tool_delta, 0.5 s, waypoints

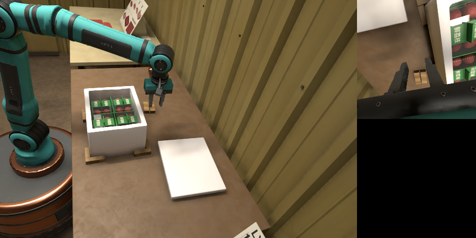R -5 618 800, -3 100 8, -96 0 -28, 34. Base. Camera 810, 10 65 75, 99 -15 0

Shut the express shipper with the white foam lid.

R551388552501495503500
